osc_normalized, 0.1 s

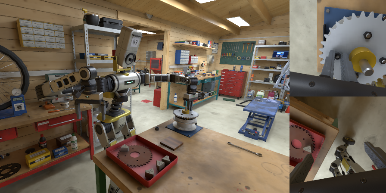R 239 -437 212, 0 0 -100, -86 -51 0, 110. L 510 203 133, 0 0 -100, -29 -96 0, 14. Base. Camera 826 -851 500, -54 80 -26, 82 57 3

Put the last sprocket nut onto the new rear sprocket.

[0.000, 0.000, 0.000, 0.000, 0.000, 0.000, -1.00, 0.000, 0.000, 0.000, -0.002, -0.002, 0.028, 0.50, 0.000, 0.000, 0.000]
